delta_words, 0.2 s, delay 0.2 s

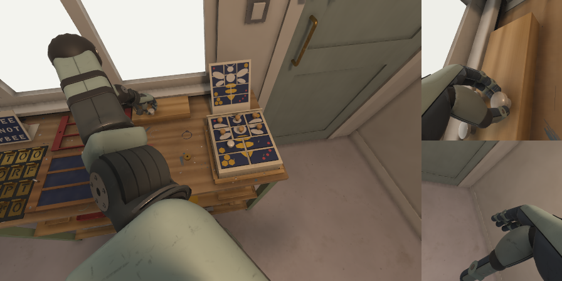R 520 356 -71, 0 100 0, 73 0 69, 81, tips 13 -10 103, 18 89 104, 3 90 105, -11 90 102. L -283 649 566, -2 100 0, -53 -1 -85, 21, tips 13 -22 104, 20 -56 105, 5 -56 105, -8 -34 53. Base. Head 47 58. Camera 715, 0 85 52, 100 0 0

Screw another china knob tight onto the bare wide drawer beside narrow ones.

R right 0 tipaway 0 L up 15 close 14t500493498i499502499m500505498r500500497 B500500500 E500500
